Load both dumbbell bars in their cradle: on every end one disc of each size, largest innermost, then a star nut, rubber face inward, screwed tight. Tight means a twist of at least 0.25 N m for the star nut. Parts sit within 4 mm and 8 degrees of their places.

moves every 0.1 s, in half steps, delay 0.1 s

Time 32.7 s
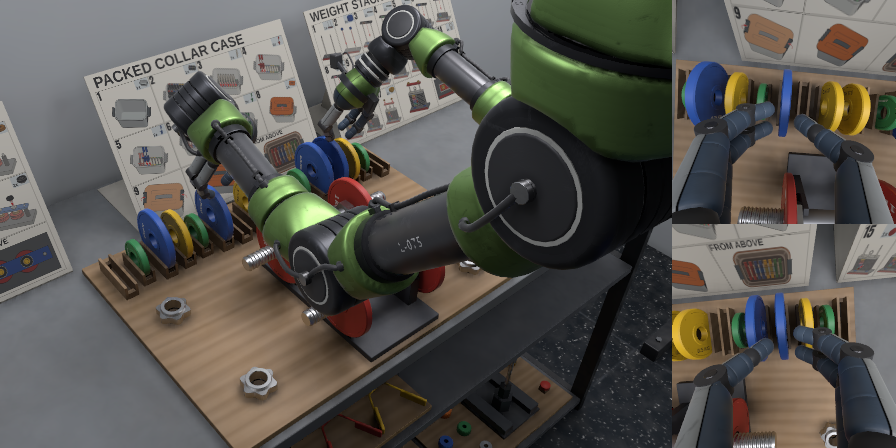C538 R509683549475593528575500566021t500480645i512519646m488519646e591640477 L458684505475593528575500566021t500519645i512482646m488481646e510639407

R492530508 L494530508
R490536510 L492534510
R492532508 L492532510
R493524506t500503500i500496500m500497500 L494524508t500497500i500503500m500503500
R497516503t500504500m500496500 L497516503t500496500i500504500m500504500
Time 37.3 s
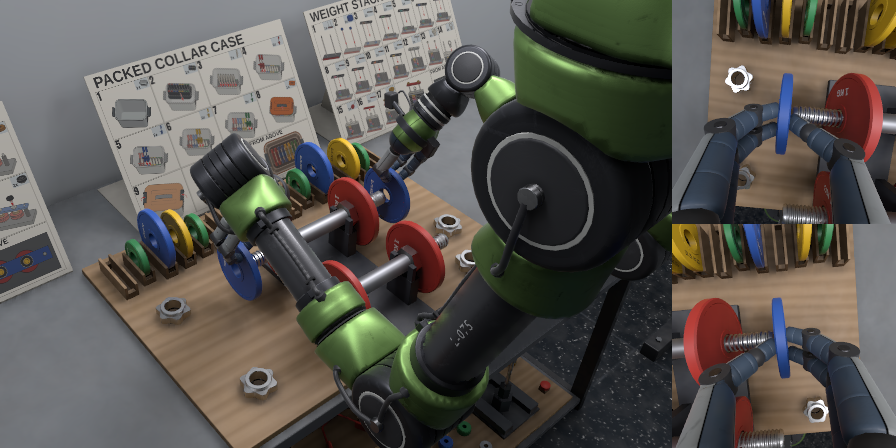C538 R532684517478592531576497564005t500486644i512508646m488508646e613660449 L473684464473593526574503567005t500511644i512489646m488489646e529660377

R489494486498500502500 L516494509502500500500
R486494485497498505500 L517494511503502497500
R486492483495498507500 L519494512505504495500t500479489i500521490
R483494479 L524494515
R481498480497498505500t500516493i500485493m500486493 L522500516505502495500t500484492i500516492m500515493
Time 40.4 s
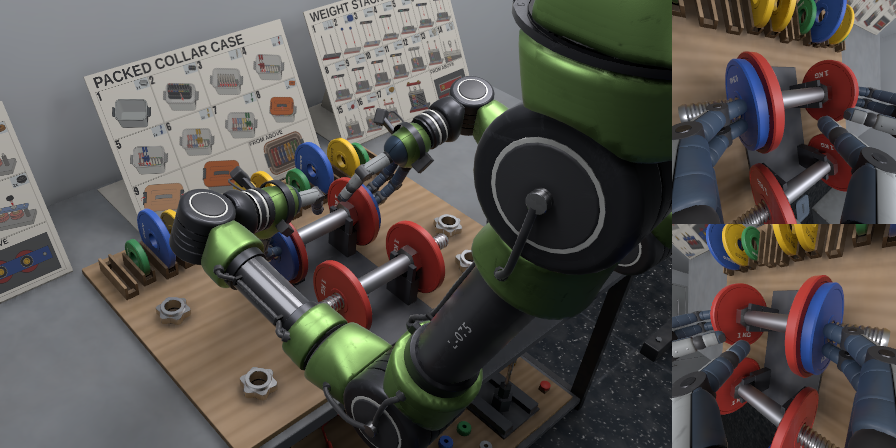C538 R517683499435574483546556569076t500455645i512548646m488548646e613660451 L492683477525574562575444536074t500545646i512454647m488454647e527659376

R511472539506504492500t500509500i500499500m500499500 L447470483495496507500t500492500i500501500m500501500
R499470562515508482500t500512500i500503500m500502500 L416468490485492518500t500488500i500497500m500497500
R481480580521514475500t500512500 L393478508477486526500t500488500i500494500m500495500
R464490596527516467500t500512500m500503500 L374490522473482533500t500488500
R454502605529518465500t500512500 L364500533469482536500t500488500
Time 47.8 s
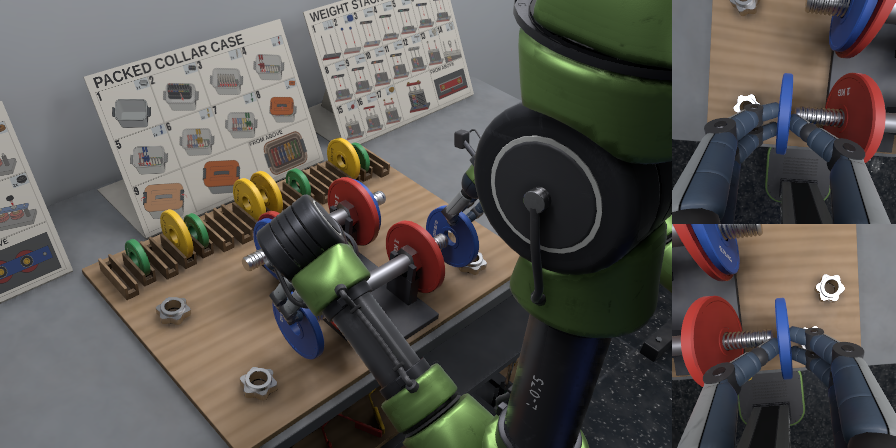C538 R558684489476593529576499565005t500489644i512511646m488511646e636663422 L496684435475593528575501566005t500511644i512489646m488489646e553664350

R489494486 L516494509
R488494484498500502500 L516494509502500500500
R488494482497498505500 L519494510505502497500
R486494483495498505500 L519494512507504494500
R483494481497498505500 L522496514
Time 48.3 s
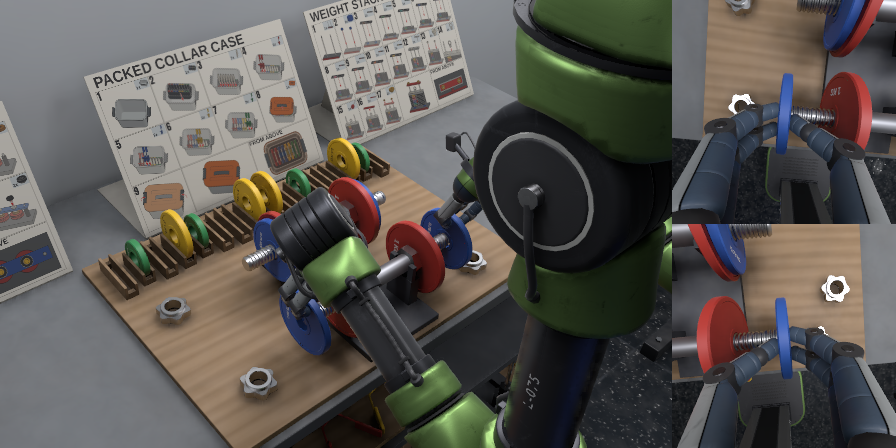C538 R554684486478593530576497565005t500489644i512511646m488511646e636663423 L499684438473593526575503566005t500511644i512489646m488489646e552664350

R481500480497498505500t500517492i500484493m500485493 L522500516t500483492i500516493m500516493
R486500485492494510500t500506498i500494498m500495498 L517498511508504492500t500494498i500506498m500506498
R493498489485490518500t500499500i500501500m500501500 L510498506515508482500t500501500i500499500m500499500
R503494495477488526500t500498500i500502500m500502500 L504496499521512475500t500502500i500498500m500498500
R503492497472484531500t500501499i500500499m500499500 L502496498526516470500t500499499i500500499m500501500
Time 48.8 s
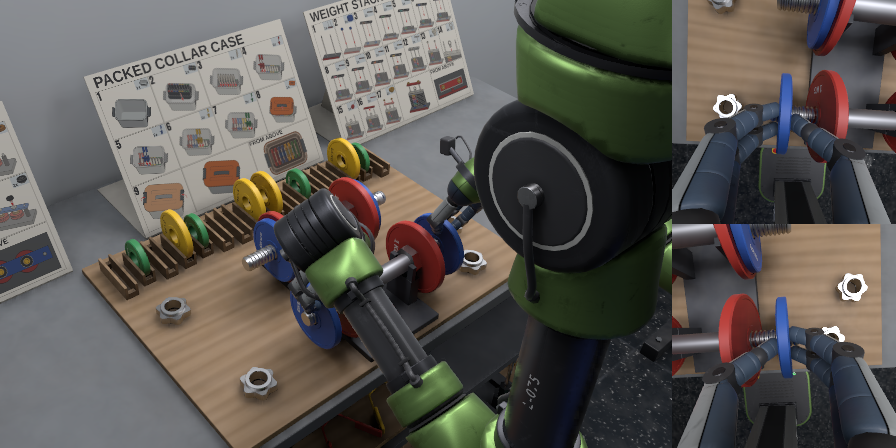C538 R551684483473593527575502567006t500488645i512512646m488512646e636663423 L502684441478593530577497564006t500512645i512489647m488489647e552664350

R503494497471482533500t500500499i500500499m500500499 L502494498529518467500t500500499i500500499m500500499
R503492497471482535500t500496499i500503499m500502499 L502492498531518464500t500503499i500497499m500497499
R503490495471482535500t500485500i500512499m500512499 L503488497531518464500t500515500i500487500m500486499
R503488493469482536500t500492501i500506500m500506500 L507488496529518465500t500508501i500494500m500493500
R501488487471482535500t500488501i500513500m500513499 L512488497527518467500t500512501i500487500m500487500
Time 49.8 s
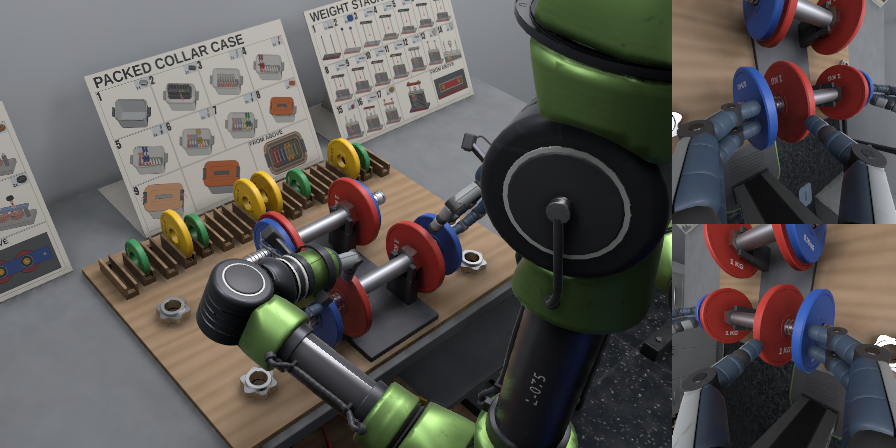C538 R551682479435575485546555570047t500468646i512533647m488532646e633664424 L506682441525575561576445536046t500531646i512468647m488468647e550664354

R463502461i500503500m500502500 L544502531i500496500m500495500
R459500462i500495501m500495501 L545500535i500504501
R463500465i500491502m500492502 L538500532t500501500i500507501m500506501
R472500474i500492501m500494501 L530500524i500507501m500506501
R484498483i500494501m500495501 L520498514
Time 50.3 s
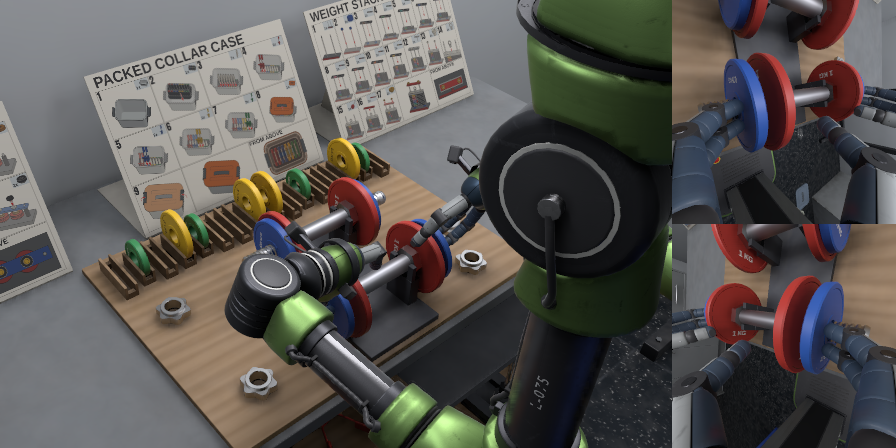C538 R544683472435574483546555570075t500456646i512548646m488547646e635664422 L514683447526574562575444536076t500545645i512452646m488451646e552664352

Ri500495500m500496500 Li500506500m500504500
Ri500494500 Li500506500m500504500
Rm500495500 Li500507500m500505500
Ri500493500m500494500 Li500508500m500506500
Ri500492500 Li500509500m500507500
R505492505m500493500 L493492495m500508500
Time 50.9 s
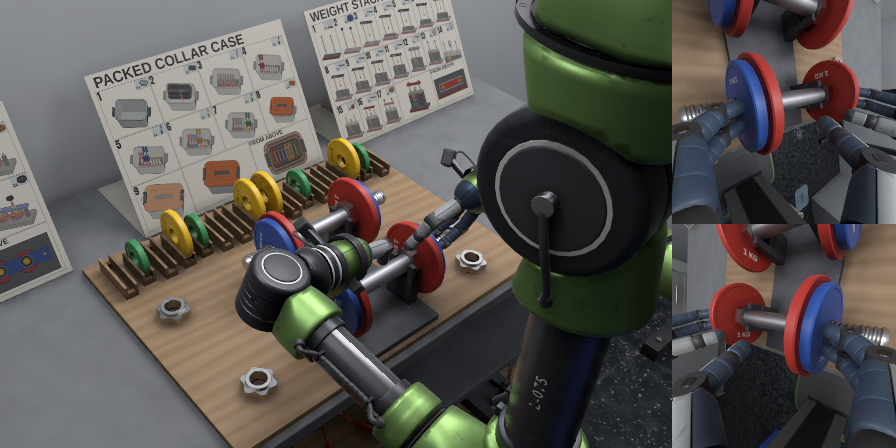C538 R542683470435574484546555570074t500455646i512546647m488546647e635663422 L516683449526574562575445536075t500545645i512453646m488452646e553664351

R515478519 L475482487i500510500
R505464540503502495500t500508500i500499500m500499500 L447472491497498505500t500491500i500501500m500501500
R481456562510504488500t500512500i500503500m500503500 L421468505492496510500t500488500i500497500m500497500
R450456577516508480500t500512500 L401474526485492516500t500488500i500494500m500495500
R421458585519510477500t500512500i500504500 L388484548482490520500t500488500
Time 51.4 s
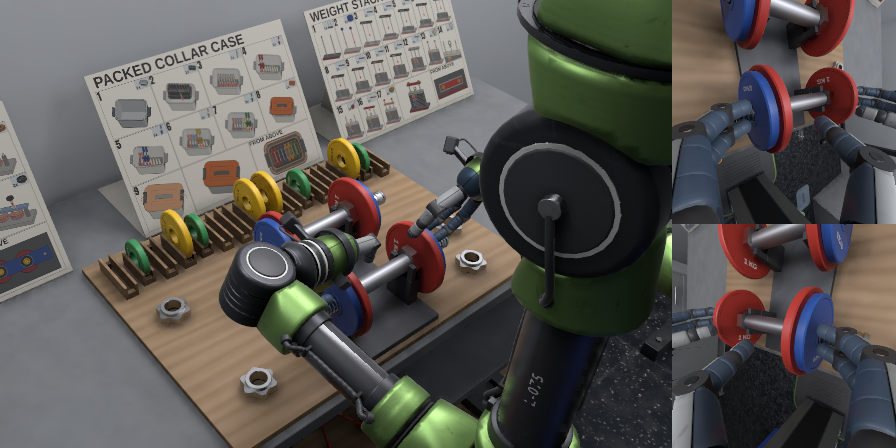C538 R542679475437576485548553570065t500461646i512543647m488543647e633664425 L510680448524576561576446537065t500538645i512457647m488456646e549664354

R403462587521512475500t500512500 L384494561481488523500t500488500
R394464585523512474500t500512500m500501500 L384502569481488523500t500488500
R389470582523512474500t500505499i500493500m500493500 L387506572482488522500t500498499i500505500m500505500
R387478583521512477500t500503500i500497500m500497500 L388510576482488522500t500492496i500514499m500514499
R385494581520512479500t500502500i500490500m500489500 L390514578482488522500t500497500i500507500m500507500
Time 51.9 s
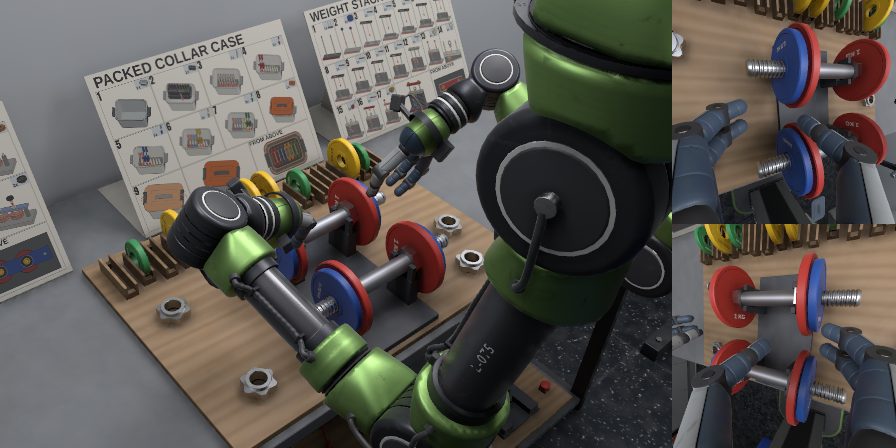C538 R524673493451587501560534572050t500478645i512546647m488545647e616661445 L486680459509585552579463548051t500523645i512455646m488454646e532662369

R387510581520512479500i500488500m500488500 L393516581482488522500t500498501i500512500m500512500
R388528578520512481500t500502500i500488500m500488500 L396518585483488524500t500500502i500512500m500512500
R392542575519512483500i500488500m500488500 L398520586483488524500i500512500m500512500
R395554573517512484500i500487500m500487500 L398522586483488524500i500512500m500512500
R399562570517512486500t500501500i500490500m500492500 L400522586483488524500t500496499i500502500m500502500
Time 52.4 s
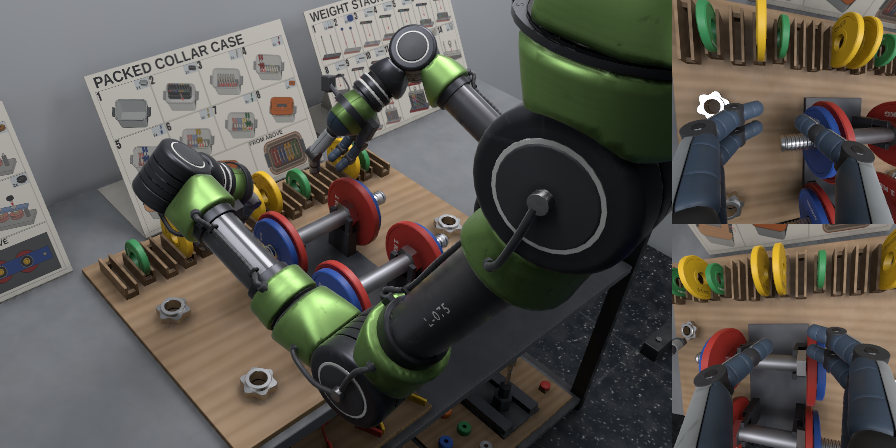C538 R501675510465592516570514570033t500480645i512531647m488530647e596652459 L464684475492591540579481558031t500520645i512472646m488472646e516654385

R407562562515510486500t500511496i500492497m500493497 L409520578484488522500t500486495i500508498m500508498
R424556552514508489500t500499500i500496499m500496499 L427516566485490518500t500501500i500504500m500504500
R447540537511506493500t500504499i500495499m500495499 L451510546491494514500
Rt500507497i500491498m500491498 L475504524t500506502i500499501m500499501
Rt500499501i500501501m500501501 L492500508t500493497i500505498m500505498
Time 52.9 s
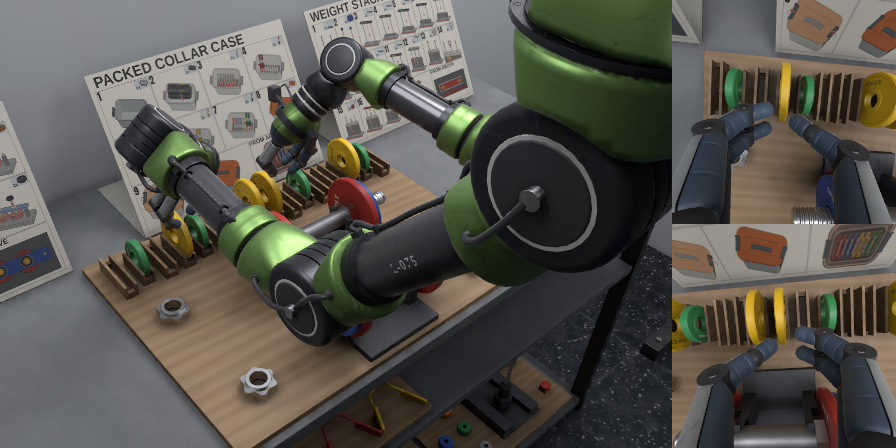C538 R482687522475593527575501566018t500484644i512519646m488519646e579639467 L445688490478593529576498565019t500516644i512481646m488480646e505641400

Rt500494502i500502501m500502501 Lt500501500i500501500m500501500
R502500498500500500500m500504502 Lt500497499i500503499m500503499
R502500500 Lt500506502i500499501m500499501
Li500499501
L502500500m500499501
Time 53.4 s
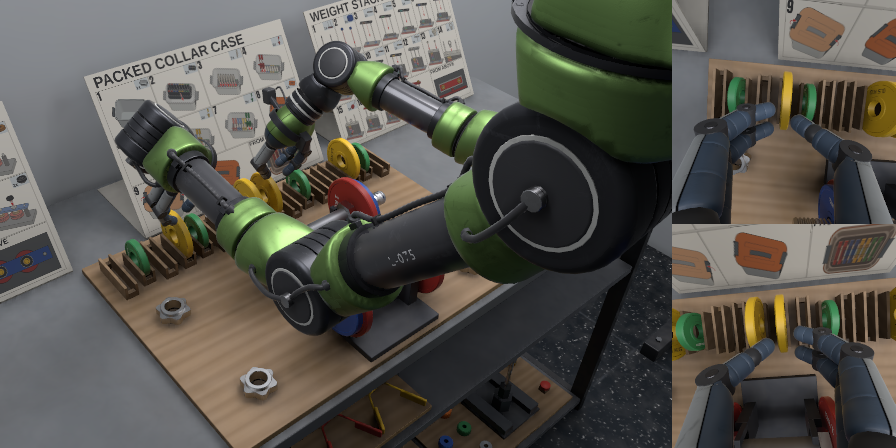C538 R481688523475593528575500566020t500481645i512518646m488519647e578638467 L444688491475593529576500565016t500516644i512483646m488482646e504640401

hold
hold
R504498499
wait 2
R498508502 L500508502
R495520505 L499518504500498498500
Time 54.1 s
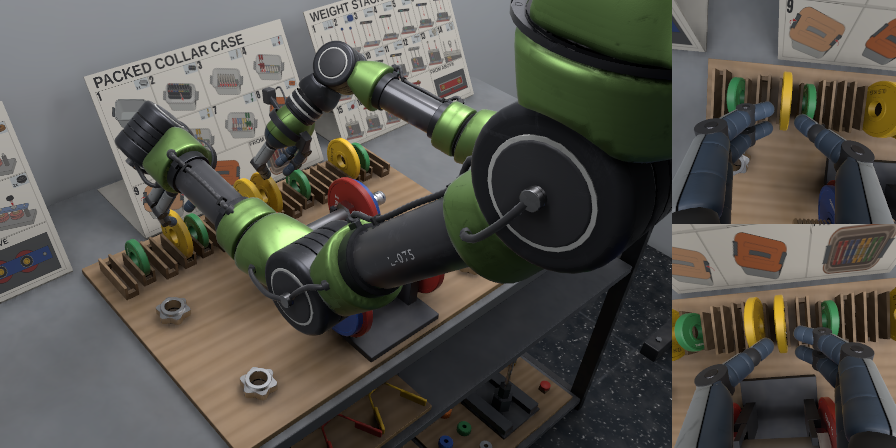C538 R481688523475593528575500566021t500481646i512519646m488519647e578638467 L444688492475593529576500565021t500520645i512481647m488481646e504640401

R492532510 L496530509
R490536512 L492536512
R492532510 L494532510
R495526507t500504500i500497500m500496500 L495524507t500497500i500504500m500504500
R498516502t500505500i500496500m500495500 L498516502t500496500i500505500m500505500
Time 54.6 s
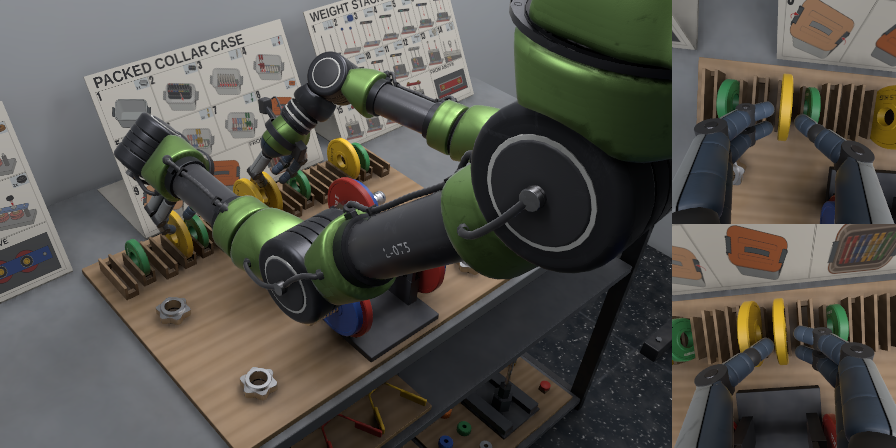C538 R479694525476593528575500566021t500481646i512519646m488519647e576635469 L443694493476593528575499566021t500520645i512481647m488481646e503637403

R500508502t500505500m500495500 L498508502500500502500i500505500
Rt500501500i500496500m500495500 Lt500496500i500505500m500505500
Rt500499500i500496500m500495500 Lt500496500i500505500m500505500
Ri500496500m500495500 Lt500496500i500505500m500505500
Ri500496500m500495500 Lt500501500i500505500m500505500
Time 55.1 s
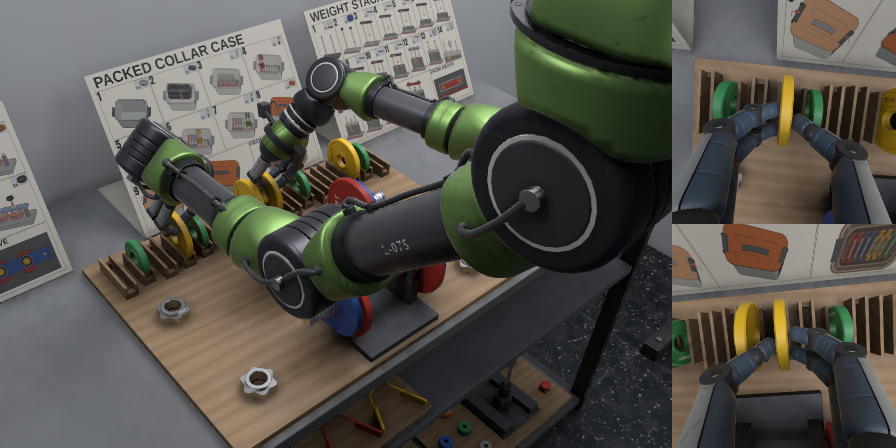C538 R479696526475593528575500566011t500484646i512513646m488511647e575634470 L442697494476593528575500566009t500514645i512488647m488488647e502636404

Ri500496500m500494500 Lt500496498i500504498m500504498
Ri500496501m500499500 Lt500486493i500511495m500511495
Ri500496500 L502492500t500476487i500516491m500516491
Ri500495500 L502480500t500475487i500518491m500518491
Rt500510496i500493497m500490496 L502464500
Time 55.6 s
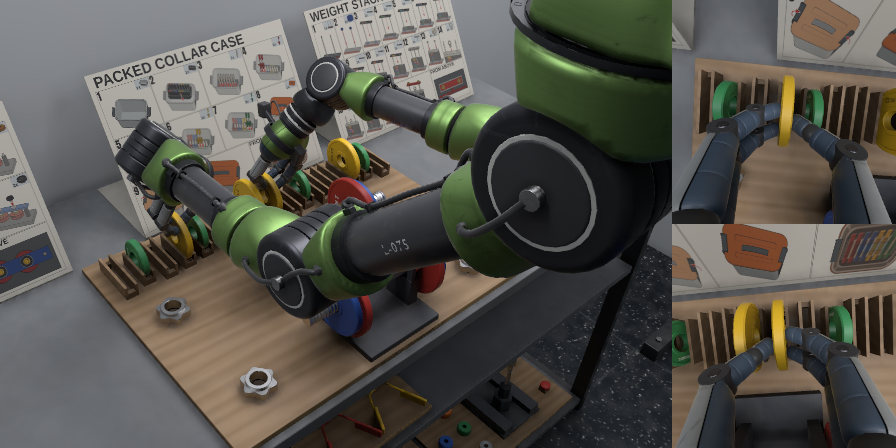C538 R479696526475593528575500566009t500483646i512509647m488509647e575634470 L442697494476593528575500566005t500513644i512490646m488490646e502636404

Rt500520491i500487493m500483492 L502452498t500477488
R503486497t500527486i500481489m500477489 L508448492
R504464499t500525487m500479489 L518450480
R514440499m500479489 L531460464
R535424500502498502500 L546470449
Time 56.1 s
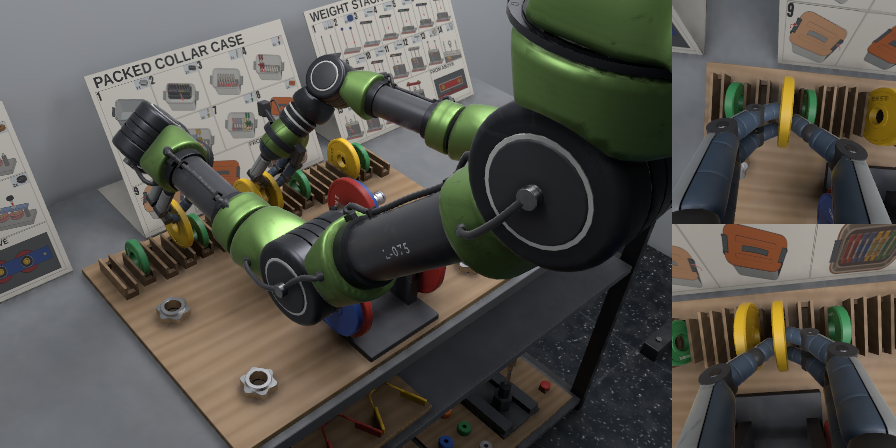C538 R479695526476593528575500566005t500485645i512507646m488507647e575634470 L443689493476593528575500566005t500512644i512490646m488490646e503638403

R571422498 L555480436
R606432499502496500500 L560486429
R633450501504496499500 L563492426498500502500
R647470506505496497500 L563494426
R654488509505496497500 L564496428
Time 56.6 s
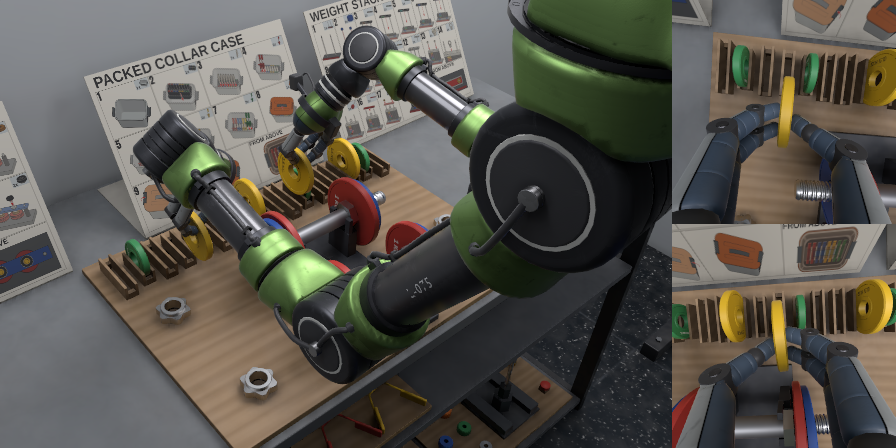C538 R492683526475592529574499567005t500485644i512507646m488507647e586644466 L452686482475593528575500566005t500512644i512490646m488490646e512649392

R655500506505498495500 L564496428
R650510491 L565498432
R642518466500502498500 L566500436
R621522444494504501500 L560500446502502498500i500519490
R591522432493506504500 L550500458
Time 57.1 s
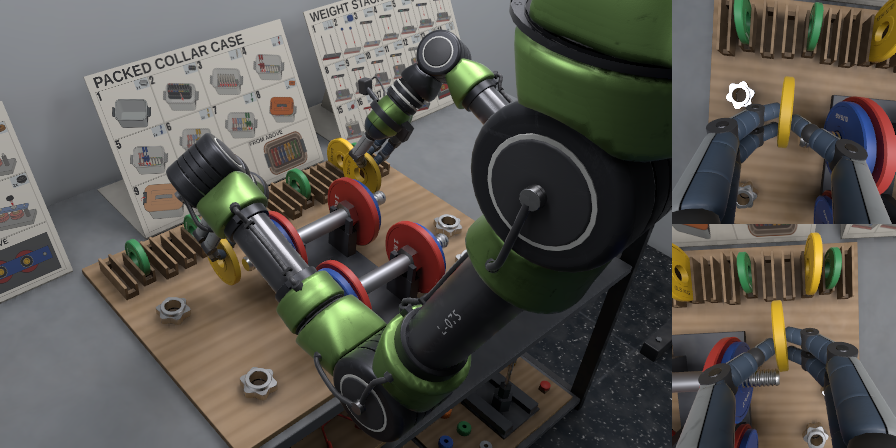C538 R525683525476592531573496568005t500485644i512507646m488507647e604655459 L467686467475593528575501566005t500512644i512490646m488490646e524657381

R557516442493506504500 L535498472
R528508461
hold
hold
hold
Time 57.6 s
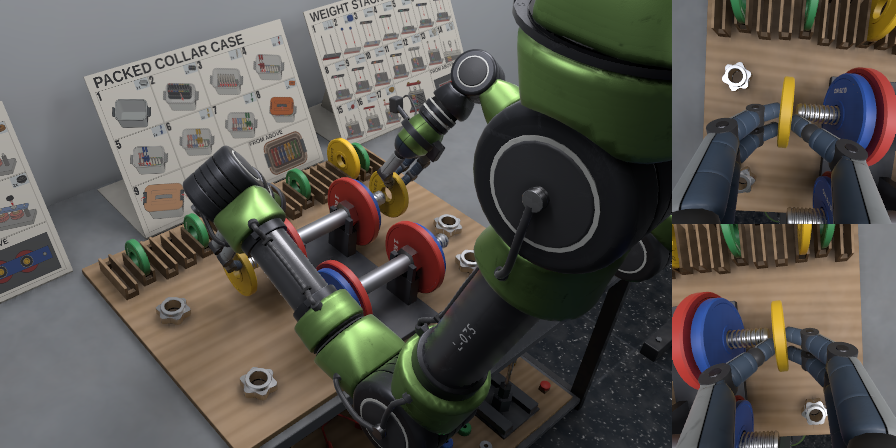C538 R534686517476593528575500566005t500485644i512507646m488507647e614660449 L472687463476593528576500565005t500512644i512490646m488490646e529660375

hold
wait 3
R502496498t500523488i500480489
hold
hold
R497496495504502499500 L506494501499496504500
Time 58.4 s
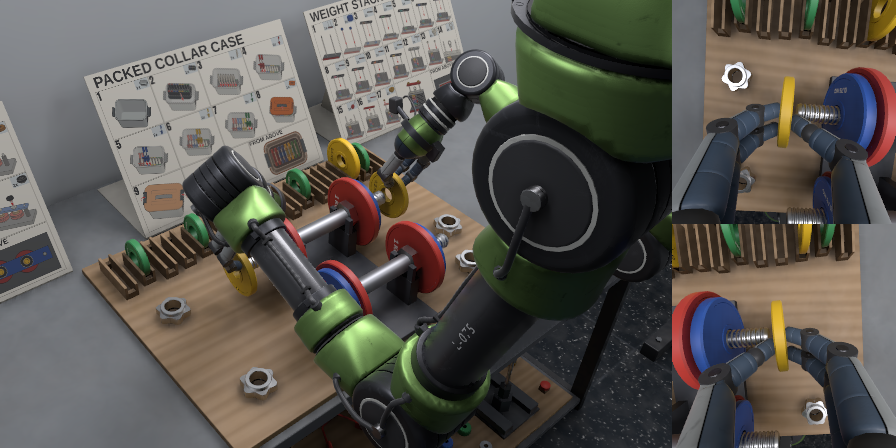C538 R534687517476593528575500566005t500485644i512507646m488507647e614660449 L472687463476593528576500565005t500512644i512490646m488490646e529660375

R494496493505504497500 L510494506495494507500
R490496490 L512496510495494507500
R489494488 L512496510
R489496488500500502500 L514496509502500502500t500478489m500518491
R489496486497500505500 L514496509503502497500
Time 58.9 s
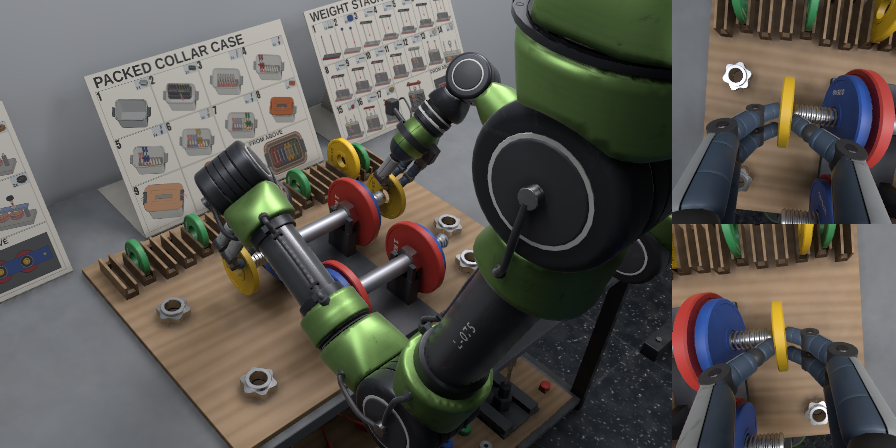C538 R533687516478593530576497564005t500485644i512507646m488507647e613660448 L473687464472593525574504567005t500512644i512490646m488490646e530660376

R486496485494496508500 L519496510506504492500
R484498483490494510500t500518492i500485492m500484492 L520498514510506490500t500483493i500515493m500514494
R489498488489492515500t500506498i500495498m500494498 L517498511513508485500t500494498i500505498m500505498
R496496493485490518500t500499500i500501500m500501500 L509496504516512480500t500501500i500499500m500499500
R501496496481486525500t500498500i500502500m500502500 L504494499521514475500t500502500i500498500m500498500
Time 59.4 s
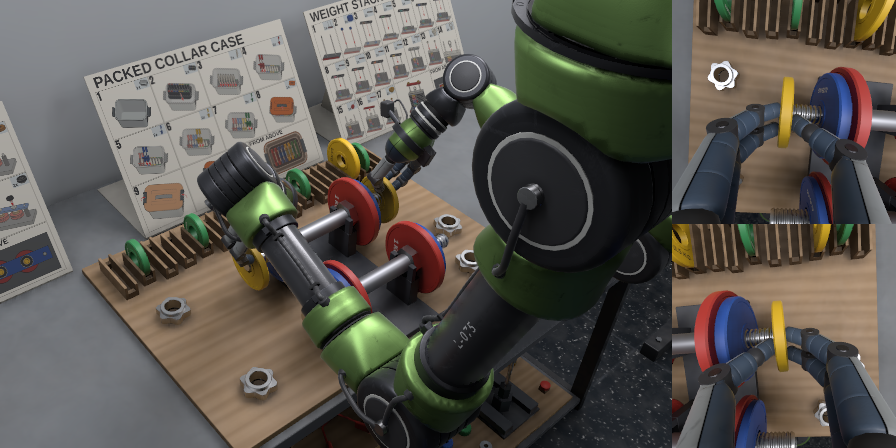C538 R530687513472593526575504566006t500485645i512508646m488508647e613660448 L476687467478593530576497565006t500513644i512490646m488490646e530660376

R502494498476482530500t500501500i500500499m500500499 L502494498526518470500t500499499i500501500m500501500
R503494497471480533500t500500499i500500499m500500499 L501494496529518467500t500500499i500500499m500500499
R503492497469480534500t500497499i500503499m500503499 L501492496531520464500t500503499i500497499m500497499
R505490497469482536500t500487500i500515500m500516500 L503490495531520464500t500512500i500487499m500488499
R503486495471482535500t500492500i500511499m500511499 L505488497531518464500t500508501i500491500m500492500
